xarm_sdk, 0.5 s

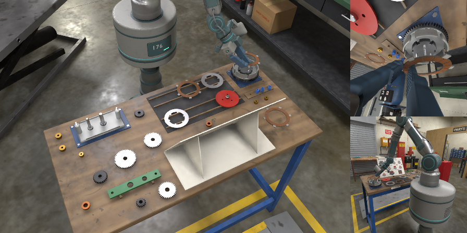R 577 232 118, 48 43 -76, -58 81 9, 14. Base. Camera 1384 -624 1084, -55 32 -77, 52 86 -1
arm.set_servo_cartesian([576.9, 231.6, 117.9, 173.2, 40.0, -148.6])
arm.set_gripper_position(135)
base.move(0.0, 0.0, 0.0)

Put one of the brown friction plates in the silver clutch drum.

arm.set_servo_cartesian([577.4, 228.7, 117.7, 173.1, 40.1, -148.6])
arm.set_gripper_position(0)
